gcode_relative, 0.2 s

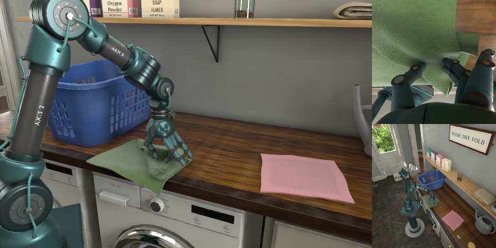R 438 168 948, 1 0 -100, 71 -70 0, 35, tips 0 -28 144, 35 98 134, 12 26 146, -12 26 147, -35 101 130. Camera 184 -734 1418, 34 87 -35, 93 -36 0

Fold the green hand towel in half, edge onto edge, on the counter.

G91 G1 X4.2 Y0.7 Z-0.1 A0.0 B0.0 C0.0 S36.0
M100 (thumb) 0.0 -0.5 1.0
